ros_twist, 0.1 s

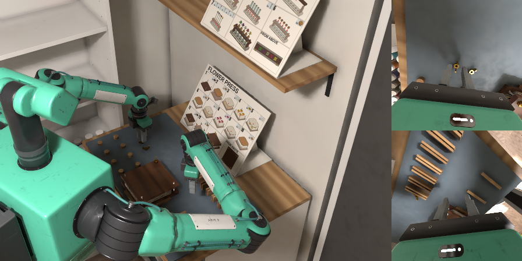R 566 -95 127, 0 0 -100, -91 -40 0, 41. L 725 299 42, 0 0 -100, -24 -97 0, 24. Base. Camera -385 -789 1366, 62 45 -64, 59 -81 0

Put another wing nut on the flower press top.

right_twist: {linear: {x: 0.000, y: 0.000, z: 0.000}, angular: {x: 0.00, y: 0.00, z: 0.00}}
right_gripper: {position: 0.041}
left_twist: {linear: {x: 0.001, y: -0.002, z: -0.033}, angular: {x: 0.00, y: 0.00, z: 0.00}}
left_gripper: {position: 0.024}
cmd_vel: {linear: {x: 0.000, y: 0.000}, angular: {z: 0.00}}
